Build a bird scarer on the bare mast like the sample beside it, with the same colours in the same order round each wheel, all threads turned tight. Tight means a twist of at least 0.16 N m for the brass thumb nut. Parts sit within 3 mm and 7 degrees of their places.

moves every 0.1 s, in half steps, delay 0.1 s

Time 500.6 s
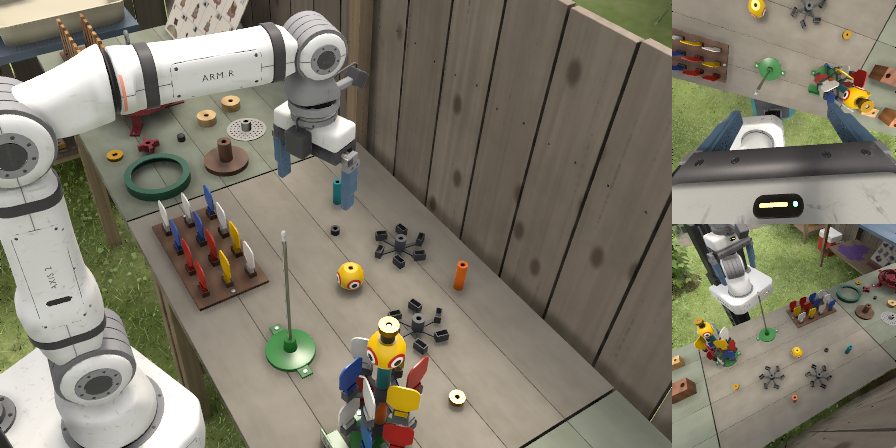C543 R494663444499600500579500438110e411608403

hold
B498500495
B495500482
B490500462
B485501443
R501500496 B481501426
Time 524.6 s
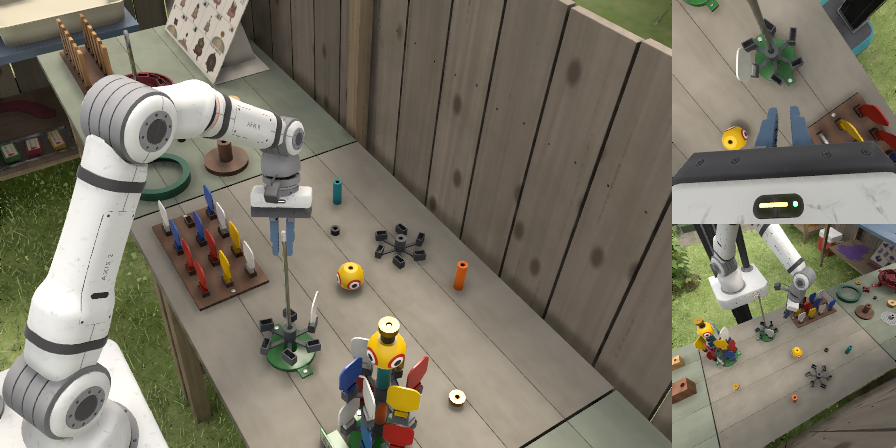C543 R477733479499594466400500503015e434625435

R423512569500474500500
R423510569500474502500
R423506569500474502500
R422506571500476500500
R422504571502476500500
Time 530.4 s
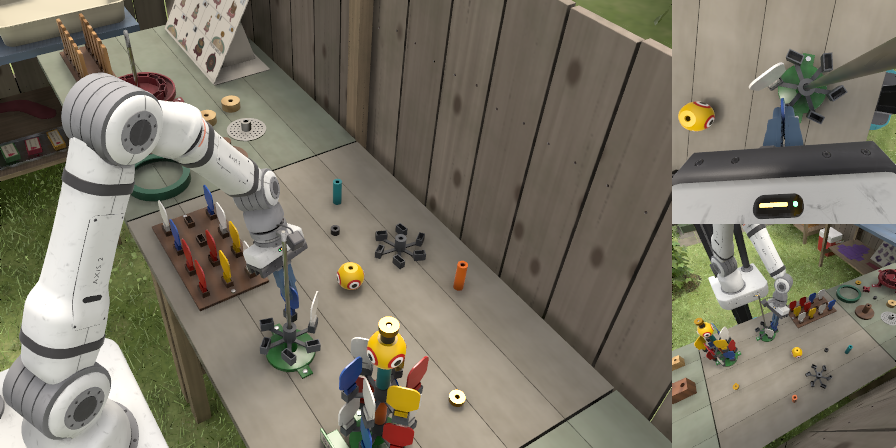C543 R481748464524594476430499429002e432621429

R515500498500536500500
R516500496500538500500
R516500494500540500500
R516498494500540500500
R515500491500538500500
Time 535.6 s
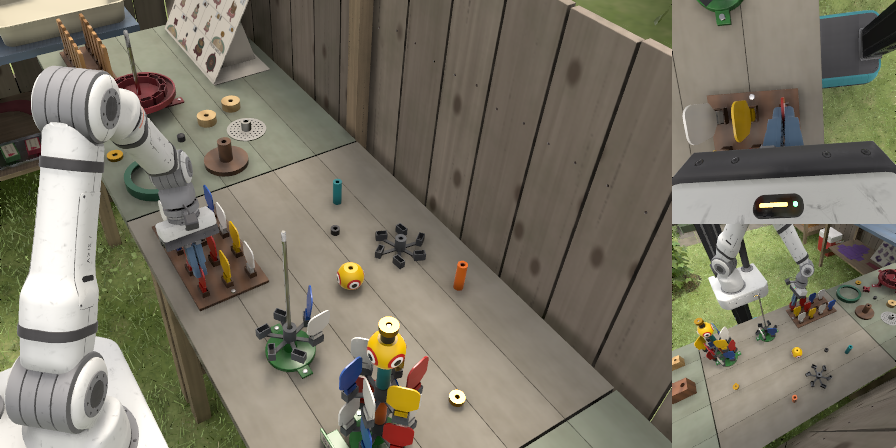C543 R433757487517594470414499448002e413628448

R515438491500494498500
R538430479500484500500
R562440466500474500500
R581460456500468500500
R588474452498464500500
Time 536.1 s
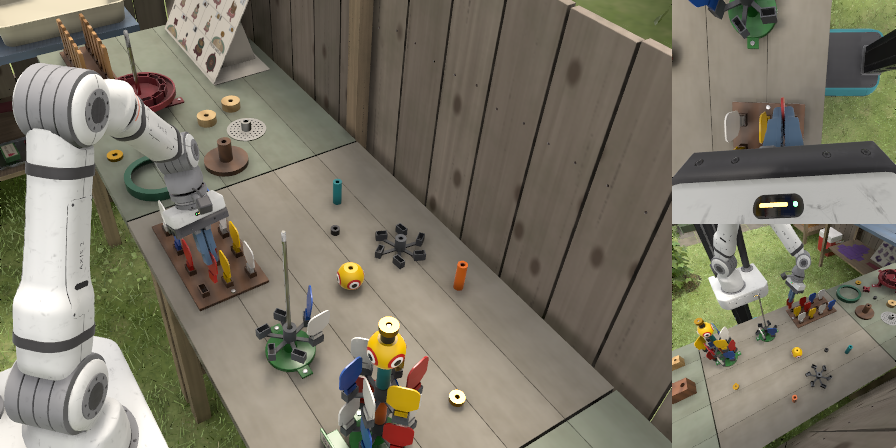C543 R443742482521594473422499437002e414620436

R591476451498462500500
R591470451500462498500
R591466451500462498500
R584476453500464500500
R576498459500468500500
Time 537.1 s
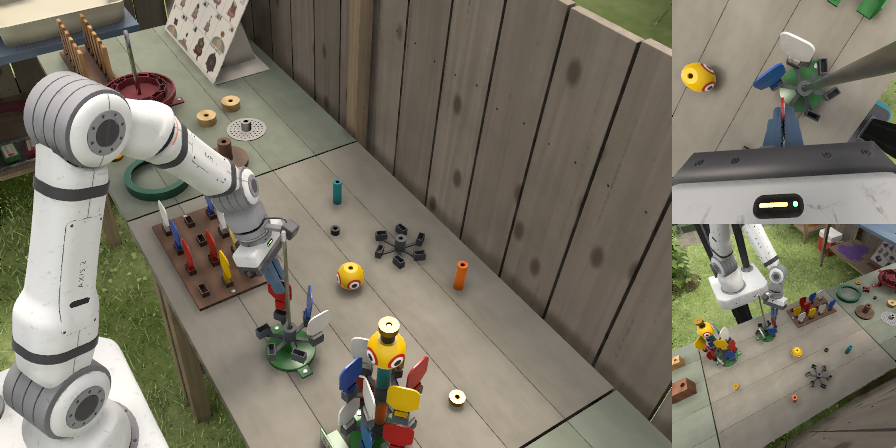C543 R477742464531594486461499408002e424615421

hold
hold
R500498500
hold
R500496498
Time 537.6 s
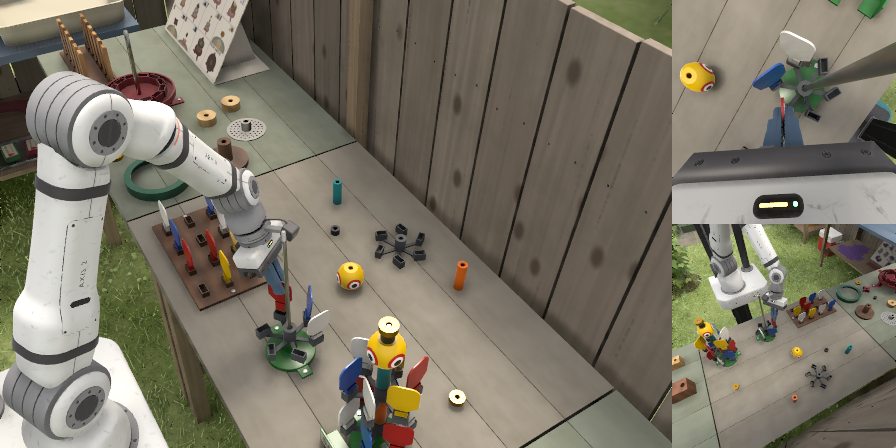C543 R477742463531594486461499408002e425616421

hold
hold
hold
R500506502
R500514502
R500518502
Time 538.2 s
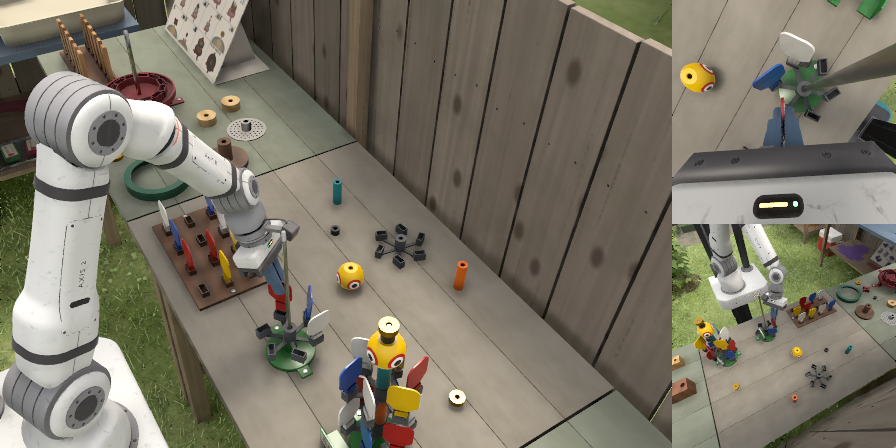C543 R477742463531594486461499408002e425616421

R500520500
R500520500500502500500
R502518500500508500500
R508510502500518500500
R512504501500528500500
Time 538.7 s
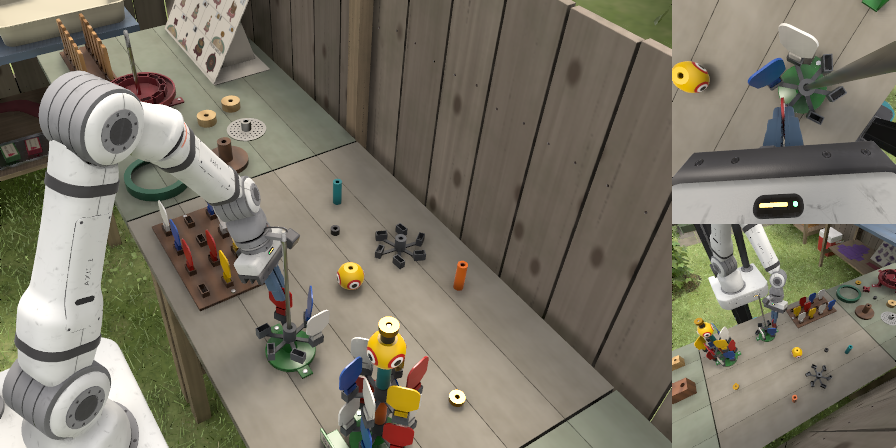C543 R477747464530594486459499409002e427618425

R514500501500534500500
R514498501500536500500
R515498500500536500500
R517500498500538500500
R517500498500538500500
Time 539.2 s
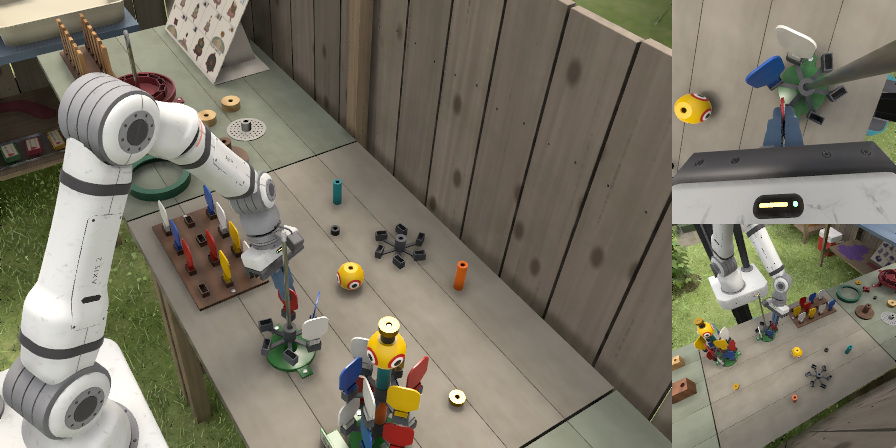C543 R480748464525594477434499425002e431621429

R515500498500536500500
R514498495500536500500
R514498493500536500500
R516500494500536500500
R514500493500536500500
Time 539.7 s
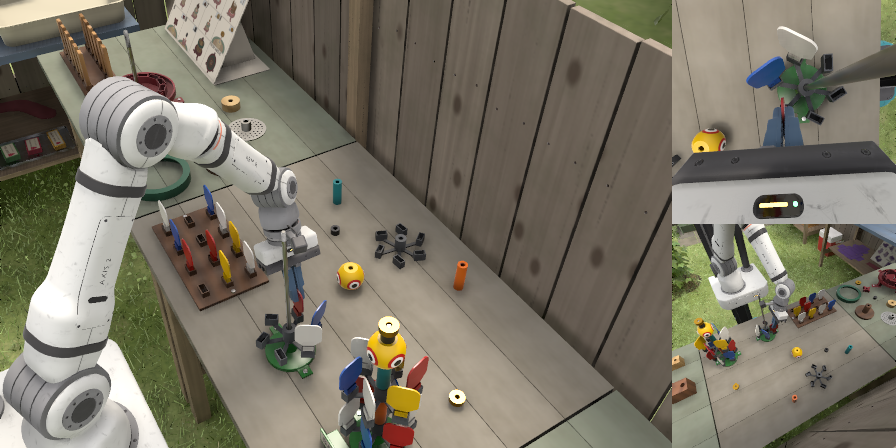C543 R485748463515594470412499452002e436624431

R512500493500536500500
R513498491498536500500
R510498492498530500500
R508500494500522500500
hold
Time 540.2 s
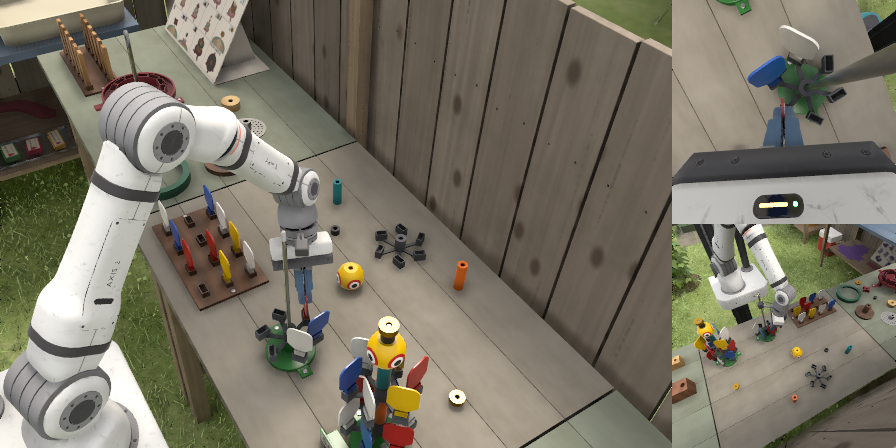C543 R488748461505594466402499483002e441626432

R500500498500504498500
hold
R500498500500500500500
R500498500
hold
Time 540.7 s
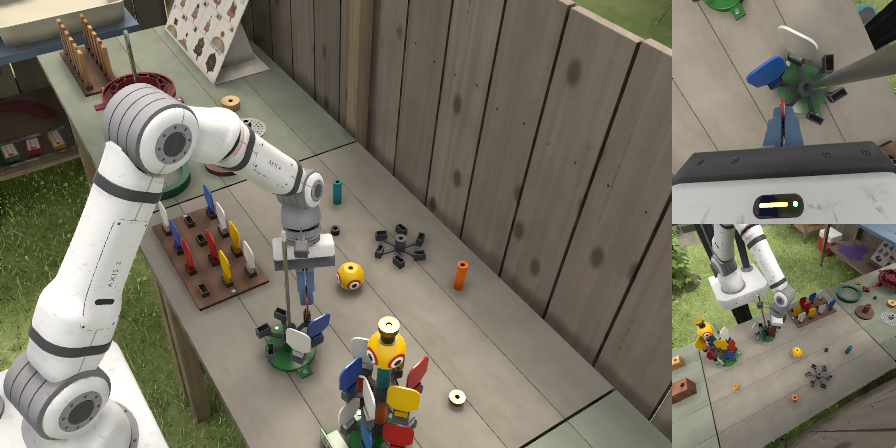C543 R489748461504594466401500488002e442626432

hold
hold
hold
R498502500
hold
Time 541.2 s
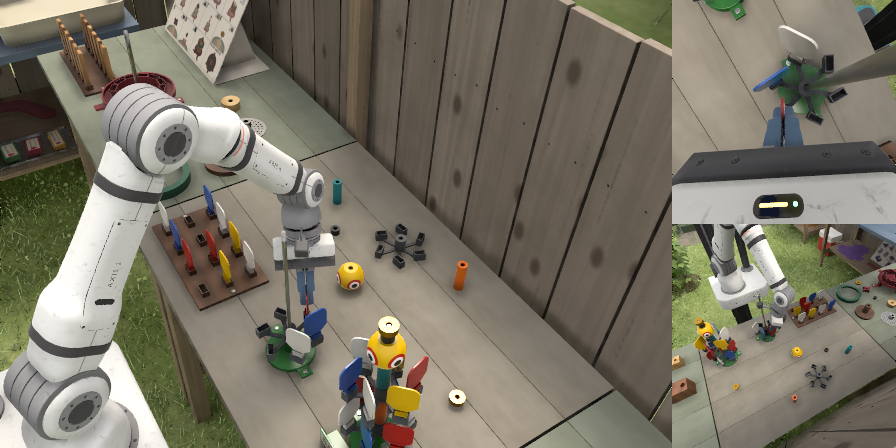C543 R489747461504594466401500488002e442626432

hold
hold
hold
hold
hold
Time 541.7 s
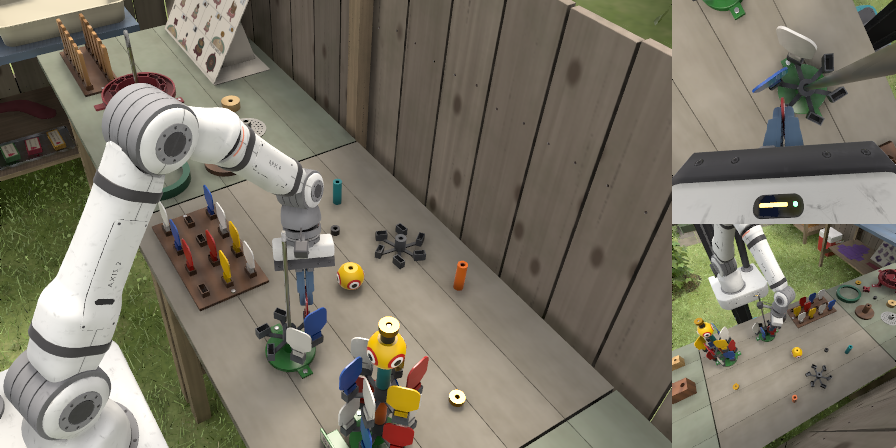C543 R488748461504594466401500488002e442626432

hold
hold
hold
hold
hold
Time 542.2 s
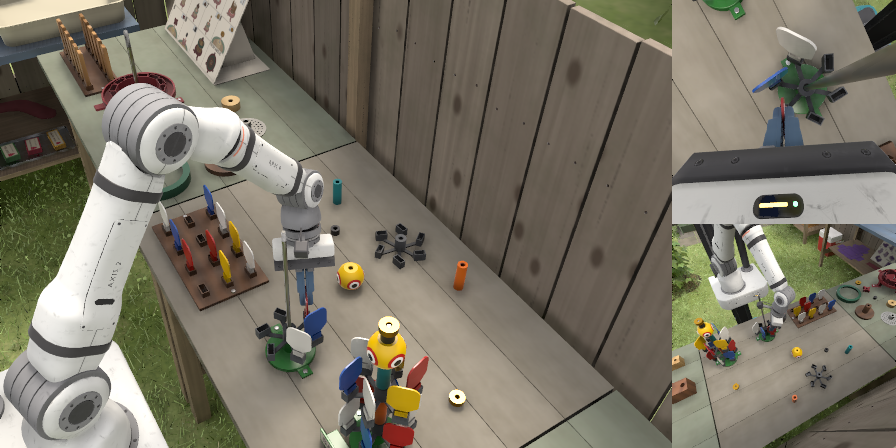C543 R488748461504594466401500488002e442626432

R500500500500500500513
hold
hold
hold
hold
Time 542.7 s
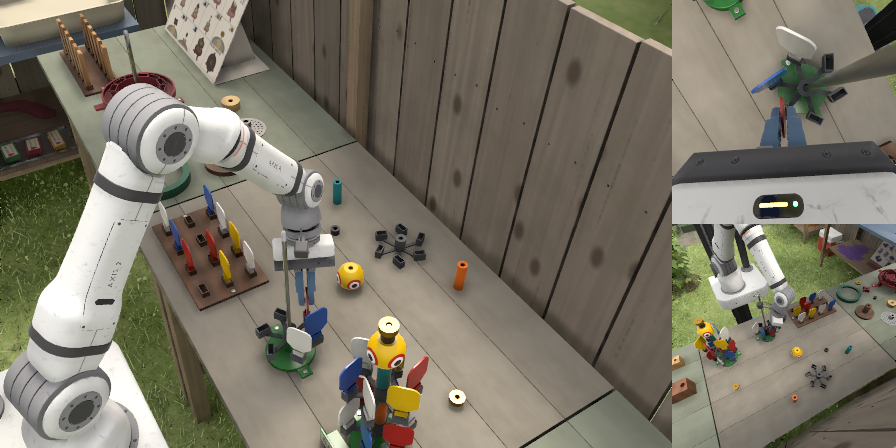C543 R488748461504594466401500488007e442626432

hold
hold
hold
hold
hold
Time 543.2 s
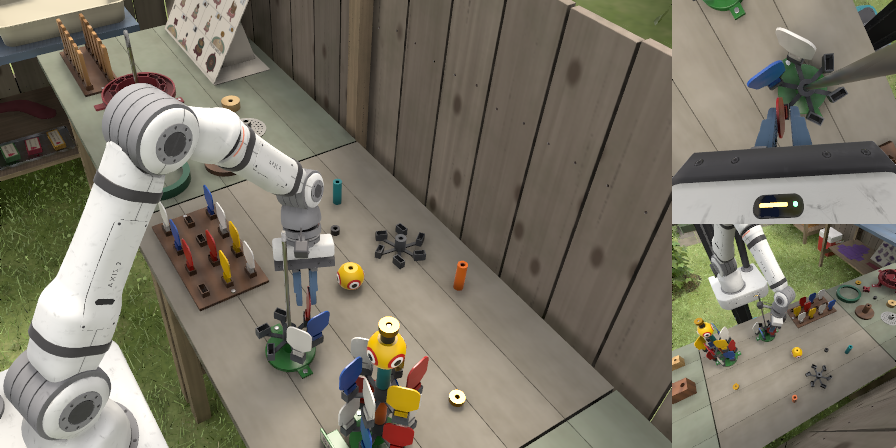C543 R488748461504594466401500488015e442626432

hold
hold
R499474510
R497446522
R487426536500498500500
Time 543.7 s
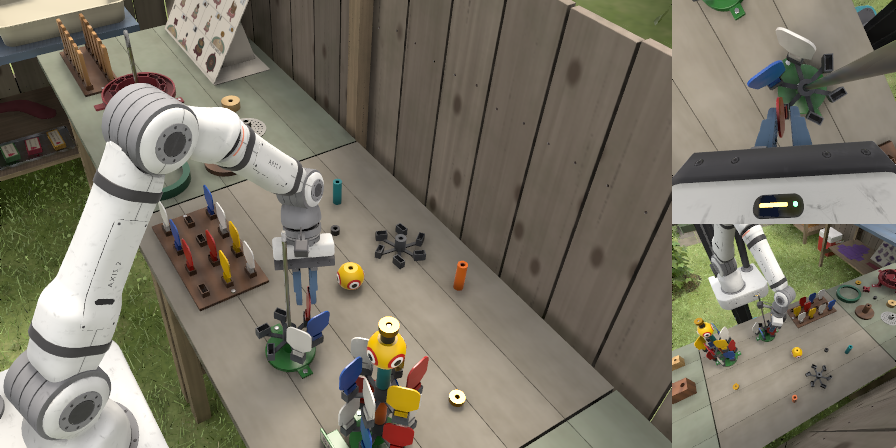C543 R488746462504594466401500488015e441626431

R474424547
R452450558500494500500
R432482565500490500500
R419506566500488500500
R415516565500488502500
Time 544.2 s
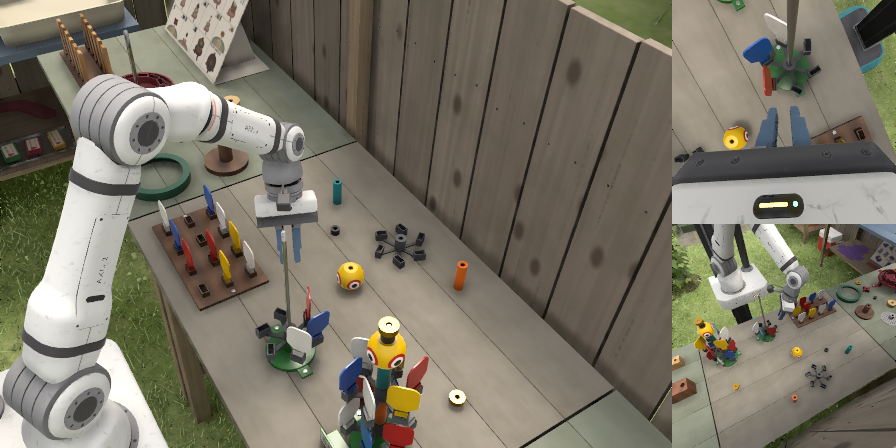C543 R481732473505594467401500484015e432622432

R415518565500488502500
R415516565500488500500
R415512565500488500500
R415510565500488500500
R415508567500488500500
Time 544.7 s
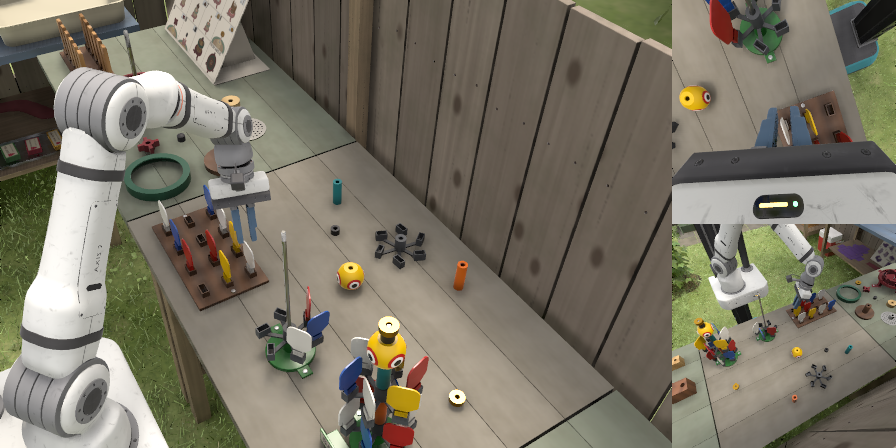C543 R458736491509594467404500473015e423626442

R415506569500488500500
R416504570501488502500
R417502568501488502500
R417502566500488500500
R415502567500488500500
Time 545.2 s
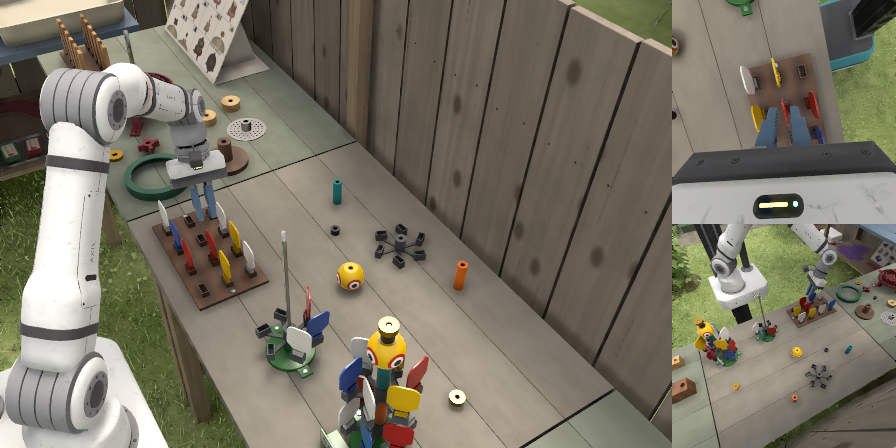C543 R434737511513594468408500461015e413631452

R415504569500488500500
R417506568500488500500
R422520563500490500500
R432540555502490500500
R456560536
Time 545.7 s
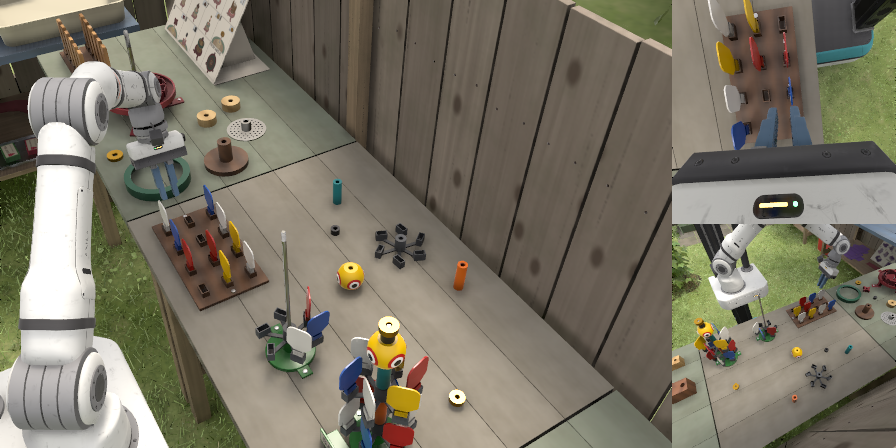C543 R412739529517593469413500452015e402642464

R480572515
R497570503500500502500
R502558500
R500532500
hold
